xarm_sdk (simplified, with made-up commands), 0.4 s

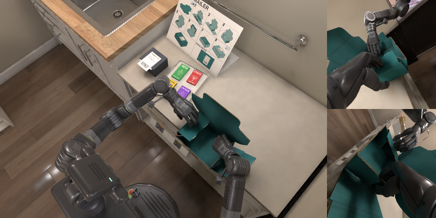R 559 -85 820, 46 6 -88, -4 100 5, 21, tips 15 28 124, 21 63 126, 4 64 125, -12 64 121, -28 66 110. L 515 119 862, 3 -27 -96, -9 96 -27, 55, tips 15 -12 124, 21 -82 126, 4 -81 125, -12 -82 122, -28 -84 109. Base. Camera 177 -246 1979, 24 39 -89, 75 -66 -9
right.set_servo_cartesian([559.1, -84.8, 819.8, 177.0, 27.6, -178.9])
right.set_gripper_position(183)
right.move_thumb(15.5, 27.9, 124.0)
right.move_index(21.1, 63.3, 125.7)
right.move_middle(3.7, 63.9, 125.0)
right.move_ring(-12.4, 64.5, 121.4)
right.move_little(-27.9, 66.4, 109.6)
left.set_servo_cartesian([515.1, 118.6, 861.9, -164.4, 0.5, -174.6])
left.set_gripper_position(484)
left.move_thumb(14.9, -11.9, 124.5)
left.move_index(20.9, -82.0, 125.7)
left.move_middle(4.0, -81.0, 125.3)
left.move_ring(-12.3, -82.4, 121.8)
left.move_little(-27.8, -84.4, 109.5)
base.move(0.0, 0.0, 0.0)

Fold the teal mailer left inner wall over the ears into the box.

right.set_servo_cartesian([557.1, -85.2, 830.4, 176.9, 27.5, -178.9])
right.set_gripper_position(180)
right.move_thumb(15.4, 28.5, 123.9)
right.move_index(20.5, 63.2, 125.2)
right.move_middle(3.7, 63.4, 125.0)
right.move_ring(-12.4, 64.0, 121.4)
right.move_little(-27.9, 66.4, 109.7)
left.set_servo_cartesian([515.9, 118.0, 851.2, -165.9, -0.2, -174.3])
left.set_gripper_position(515)
left.move_thumb(14.9, -11.9, 124.7)
left.move_index(21.0, -82.1, 125.9)
left.move_middle(2.0, -88.1, 128.3)
left.move_ring(-12.4, -82.2, 121.7)
base.move(-0.1, 0.0, 0.0)
